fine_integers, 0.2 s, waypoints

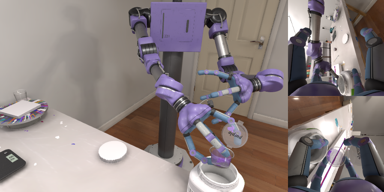R 929 62 228, 63 61 -47, 75 -36 55, 76, tips 0 -47 179, 47 0 179, 0 48 179, -47 0 179. L 642 86 276, 5 -96 -28, -87 9 -48, 195, tips 0 110 179, 110 0 179, 0 -111 179, -110 0 179. Camera 1407 -180 637, -90 -2 -43, -2 100 1
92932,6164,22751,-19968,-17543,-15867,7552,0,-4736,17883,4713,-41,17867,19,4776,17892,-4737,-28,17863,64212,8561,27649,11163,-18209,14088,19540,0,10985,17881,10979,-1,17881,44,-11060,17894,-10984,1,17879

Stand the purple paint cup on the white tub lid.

93133,5760,23016,-20881,-15814,-15083,6031,0,-4681,17893,4747,-37,17877,-1666,2637,17064,-2472,1579,16892,64232,8567,27640,11161,-18207,14087,19540,0,10979,17881,10987,-1,17877,36,-11024,17908,-10987,-1,17877
